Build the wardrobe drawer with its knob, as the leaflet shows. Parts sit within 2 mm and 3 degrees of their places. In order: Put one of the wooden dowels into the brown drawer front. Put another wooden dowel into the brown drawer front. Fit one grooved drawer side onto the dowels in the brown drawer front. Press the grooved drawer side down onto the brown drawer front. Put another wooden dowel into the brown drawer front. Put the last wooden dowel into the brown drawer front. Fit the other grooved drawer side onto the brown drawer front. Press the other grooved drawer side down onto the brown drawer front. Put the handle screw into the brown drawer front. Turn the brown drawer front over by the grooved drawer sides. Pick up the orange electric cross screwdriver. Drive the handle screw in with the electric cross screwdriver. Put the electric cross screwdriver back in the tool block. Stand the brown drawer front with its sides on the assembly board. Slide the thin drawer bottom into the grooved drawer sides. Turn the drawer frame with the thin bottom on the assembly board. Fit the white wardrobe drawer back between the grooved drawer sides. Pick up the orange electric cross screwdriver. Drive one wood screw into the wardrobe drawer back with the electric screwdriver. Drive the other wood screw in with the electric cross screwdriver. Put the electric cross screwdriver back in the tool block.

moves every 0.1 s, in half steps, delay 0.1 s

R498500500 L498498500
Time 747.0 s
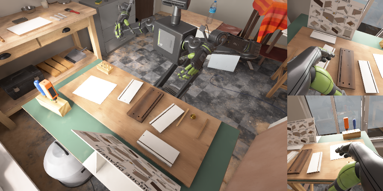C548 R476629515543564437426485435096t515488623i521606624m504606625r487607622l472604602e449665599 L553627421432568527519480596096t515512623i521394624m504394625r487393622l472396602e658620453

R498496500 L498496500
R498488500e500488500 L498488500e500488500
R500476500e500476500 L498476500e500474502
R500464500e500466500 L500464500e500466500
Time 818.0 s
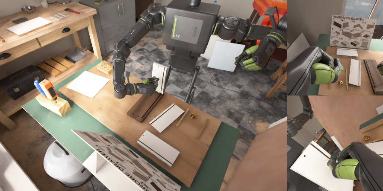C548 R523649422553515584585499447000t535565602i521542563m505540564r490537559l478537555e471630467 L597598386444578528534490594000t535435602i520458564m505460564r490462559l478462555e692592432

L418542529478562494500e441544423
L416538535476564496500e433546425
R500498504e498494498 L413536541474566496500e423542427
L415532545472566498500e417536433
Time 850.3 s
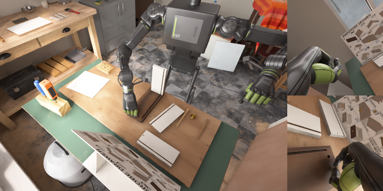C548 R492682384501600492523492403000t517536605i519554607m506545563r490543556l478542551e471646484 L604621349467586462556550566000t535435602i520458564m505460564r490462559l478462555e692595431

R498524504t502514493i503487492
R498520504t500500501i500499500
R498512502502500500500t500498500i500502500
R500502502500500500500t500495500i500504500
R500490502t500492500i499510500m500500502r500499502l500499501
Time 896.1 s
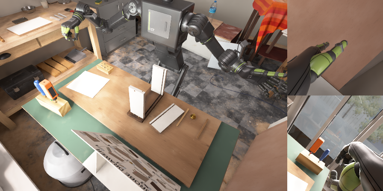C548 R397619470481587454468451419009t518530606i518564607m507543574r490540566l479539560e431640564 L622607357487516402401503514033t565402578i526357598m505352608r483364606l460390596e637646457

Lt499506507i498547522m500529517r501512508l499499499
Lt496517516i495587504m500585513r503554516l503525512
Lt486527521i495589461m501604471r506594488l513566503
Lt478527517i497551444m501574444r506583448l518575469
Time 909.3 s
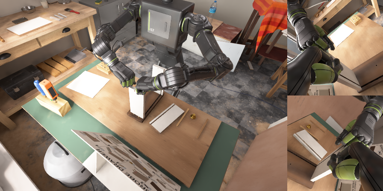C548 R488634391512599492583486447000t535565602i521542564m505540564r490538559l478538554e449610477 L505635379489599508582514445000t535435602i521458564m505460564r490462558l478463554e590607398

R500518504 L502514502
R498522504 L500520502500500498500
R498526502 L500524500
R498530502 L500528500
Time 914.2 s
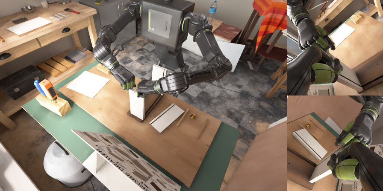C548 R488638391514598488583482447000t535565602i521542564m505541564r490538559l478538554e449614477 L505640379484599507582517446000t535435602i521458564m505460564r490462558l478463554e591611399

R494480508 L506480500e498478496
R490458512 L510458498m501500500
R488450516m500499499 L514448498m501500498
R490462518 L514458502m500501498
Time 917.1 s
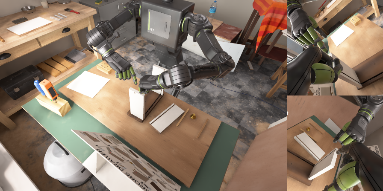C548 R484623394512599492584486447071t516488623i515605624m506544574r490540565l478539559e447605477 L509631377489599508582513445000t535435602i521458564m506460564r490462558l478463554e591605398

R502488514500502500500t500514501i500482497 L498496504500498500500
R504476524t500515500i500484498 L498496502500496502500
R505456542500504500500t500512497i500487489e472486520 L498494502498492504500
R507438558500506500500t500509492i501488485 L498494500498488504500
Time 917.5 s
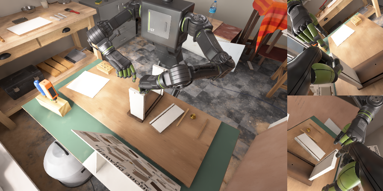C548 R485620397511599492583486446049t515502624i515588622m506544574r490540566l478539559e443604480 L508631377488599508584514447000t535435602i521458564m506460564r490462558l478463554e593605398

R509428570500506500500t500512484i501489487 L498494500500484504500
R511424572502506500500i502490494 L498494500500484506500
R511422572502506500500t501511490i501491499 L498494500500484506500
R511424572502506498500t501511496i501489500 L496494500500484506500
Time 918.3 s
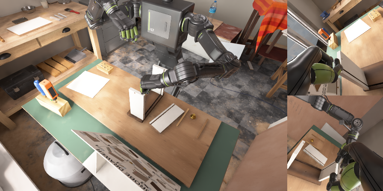C548 R489588427509599492577488438012t517527607i518565608m506544574r490540566l478539559e431591491 L507629375479598503592521468000t535435602i521458564m506460564r490462558l478463554e600606400

R509426572502506500500t500501500m500499500e488446524 L496492500498486506500
R505430572502508500500m500500501e488450526 L496492500498484506500
R495450576502510500500t501505500 L498494500500484506500
R483474580502510500500 L498496500500484506500
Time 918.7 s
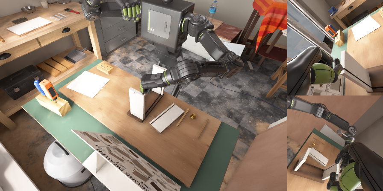C548 R491573443508599492573489433010t517528607i518564608m506543574r490540566l478539559e428581497 L506628374475597500595524479000t535435602i521458564m506460564r490462558l478463554e604607401

R469502584504512500500 L496496498500484504500
R459522585504516502500 L494492500500484504500
R453532585504518502500 L494492502498484506500
R453532587504516502500 L498494500498484506500
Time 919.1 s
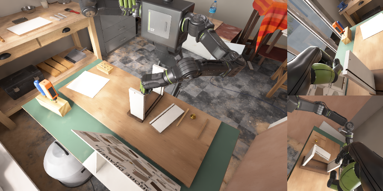C548 R483575461506600493565491425009t518530607i518564608m506543575r490540566l478539559e419585512 L505627373472596497596528491000t535435602i521458564m506460564r490462558l478463554e607607402

R453534587504516502500 L502494498500484506500
R453534585506516502500 L504494498500486506500
R453534583506516502500 L512494496500486504500
R453534581504516502500 L520494496500484504500
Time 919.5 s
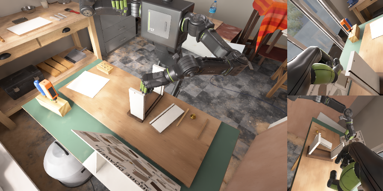C548 R474582477504600495556493418009t518530607i518564608m506543575r490540566l478539559e414590527 L505626372468595493595532501000t535435602i521458564m506460564r490462558l478463554e610606403

R453544569504516502500 L526494496500484506500
R455556553504514502500 L530494494500484506500
R452570527502510502500 L532494492500484506500
R446584505502508502500 L532494492500484506500
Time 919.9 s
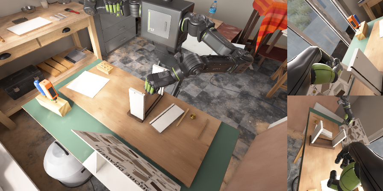C548 R463592492502600497546496411009t518530607i518564608m506543575r490540566l478539559e414598553 L510625371466593489593535512000t535435602i521458564m506460564r490462558l478463554e617605406

R442590493502506502500 L532494492500486504500
R442592489502506502500 L532494492500486504500
R446592491500506502500 L532494494500484506500
R454592497500506502500 L532494494498484506500
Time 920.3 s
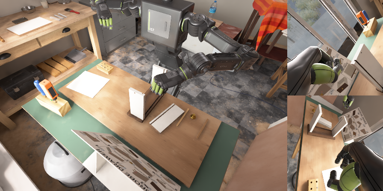C548 R450614491502600499541498409009t518530607i518564608m506543575r490540566l478539559e423600580 L518624368464592485589539524000t535435602i521458564m506460564r490462558l478463554e626603411

R464592502500506504500e533426556 L534494494498484506500
R470592502500508504500e522450528 L534494494500484504500
R470592502500508502500 L532496492502484504500
R468592502500506500500 L530494492500486506500
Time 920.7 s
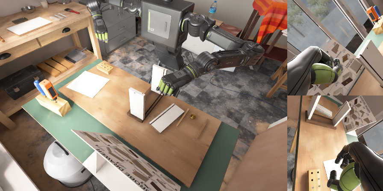C548 R443632491501600499537499407009t518530607i518564608m506543575r490540566l478539559e428589587 L524623367462590480584542534000t535435602i521458564m506460564r490462558l478463554e631601415

R464592500500506502500 L530494492500486506500
R462592498500506502500 L530494494500484504500
R464588498500506502500 L530494494500484504500
R468582498500506502500 L530494494500484506500
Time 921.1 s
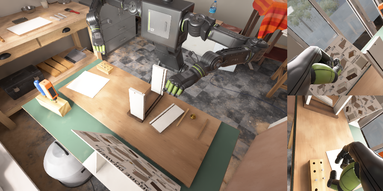C548 R435653490501600500532500405009t518530607i518564608m506543575r490540566l478539559e427592586 L531622364462589476578546543000t535435602i521458564m506460564r490462558l478463554e636598420

R480570500 L532496494500484506500
R492558502 L530496494500486504500
R498540502 L522494496498490502500
R500524500 L514496498500494502500
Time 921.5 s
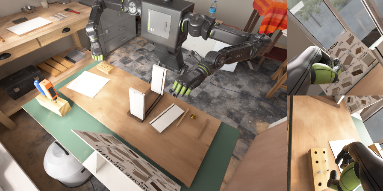C548 R430669490501600500530500405009t518530607i518564608m506543575r490540566l478539559e425600584 L537622363461587471570549552000t535435602i521458564m506460564r490462558l478463554e641594425

R500510500
hold
hold
L502498500
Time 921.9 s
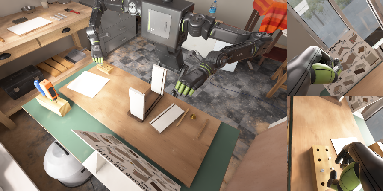C548 R430673490500600500530500405009t518530607i518564608m506543575r490540566l478539559e425602584 L539621362461587470568549554000t535435602i521458564m506460564r490462558l478463554e642594426

hold
R502498500
L500498502
hold
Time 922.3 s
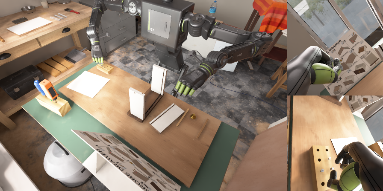C548 R430673490500600500530500405009t518530607i518564608m506543575r490540566l478539559e425602584 L539621362461587470568549554000t535435602i521458564m506460564r490462558l478463554e642594426

hold
R500502500
R500506498
R498514498
R496520496
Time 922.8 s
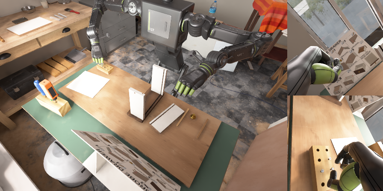C548 R430673489500600500530500405009t518530607i518564608m506543575r490540566l478539559e425603583 L539621362461587470568549554000t535435602i521458564m506460564r490462558l478463554e642594426

R496520496500498500500
R498518496
R498514496
R498510498500500502500
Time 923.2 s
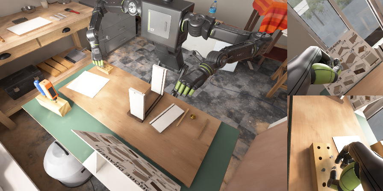C548 R429678488500600500531500405009t518530607i518564608m506543575r490540566l478539559e425608582 L539621362461587470568549554000t535435602i521458564m506460564r490462558l478463554e642594426

hold
hold
hold
Rt500503500i501494500
hold
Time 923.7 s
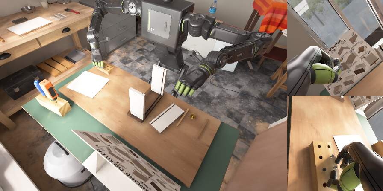C548 R429680488500600500531500405008t518530607i518564608m506543575r490540566l478539559e425609581 L539621362461587470568549554000t535435602i521458564m506460564r490462558l478463554e642594426

Ri501494500
Rt500503500i501494500
Ri501494500
Rt500503499i501494499
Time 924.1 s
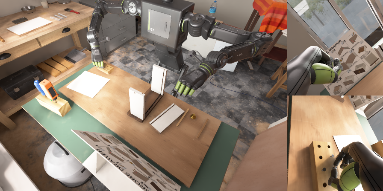C548 R429679488500600500531500405001t518534607i519556609m506543575r490540566l478539559e425609581 L539621362461587470568549554000t535435602i521458564m506460564r490462558l478463554e642594426

Rt500499499i500499499m500500499
Rt500502498i500497498m500500498r500500499l501500499
Rt500503498i500497497m500500497r500500497l501500497
Rt500504498i500496498m500500497
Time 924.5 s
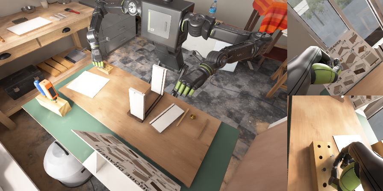C548 R429679488500600500531500405000t518534606i519554608m506543573r490540565l479539559e425609581 L539621362461587470568549554000t535435602i521458564m506460564r490462558l478463554e642594426

R502496502m500500497r500500497l501500497
R502490502t501504499m500500497r500500497l500500498
R500480500t501503499i501496498m500500497l500500498
R500470500m500500497r500500497l500501498
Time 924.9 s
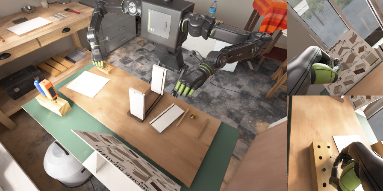C548 R429678488500600500531500405000t518535606i519553608m506544570r490540561l479539555e425608581 L539621362461587470568549554000t535435602i521458564m506460564r490462558l478463554e642594426

R504460498500502498500
R510450490500500498500t500503499m500500497r500501498l500501498
R526452474498496500500
R547468455498494500500
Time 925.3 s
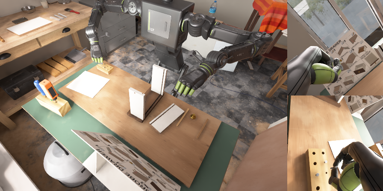C548 R430669486500600500531500405000t518535606i519553608m506544566r490541559l479540553e424605582 L539621362461587470568549554000t535435602i521458564m506460564r490462558l478463554e642594426

R561484439498490500500m500501499r499501499l500501499
R569494429498488500500
R573498425498488500500
R575500423498486500500
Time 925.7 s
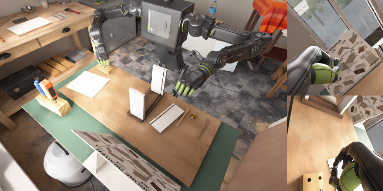C548 R446666470500600498539498408000t518535606i519553608m506545565r490542558l478541552e423624566 L539621362461587470568549554000t535435602i521458564m506460564r490462558l478463554e642594426

R575500425496486502500
R575500425496488502500
R575500425496488500500
R575500427496486500500
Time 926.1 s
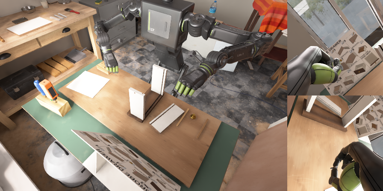C548 R460667455499600496547497412000t518535606i519553608m506545565r490542558l478541552e424635549 L539621362461587470568549554000t535435602i521458564m506460564r490462558l478463554e641594426

R575500427496486502500
R575500427496488502500
R573500427498488500500
R573500427496486500500
